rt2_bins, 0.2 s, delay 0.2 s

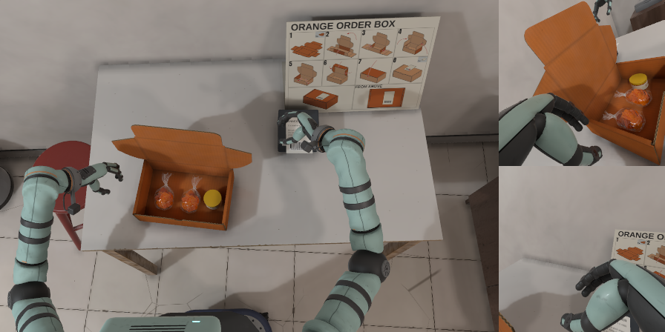R 619 -228 243, 0 71 -70, 100 0 0, 36, tips 13 15 104, 18 63 105, 3 64 105. L 519 225 157, -11 -24 -96, -78 62 -7, 33, tips 13 -17 104, 18 -62 106, 4 -62 105. Base. Camera 135 -161 1326, 34 2 -94, -2 -100 -3

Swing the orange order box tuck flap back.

0 127 131 129 127 128 128 140 128 128 128 128 128 128 128 128 128 128 131 127 127 128 128 151 128 128 128 128 128 128 128 128 128 122 166 118
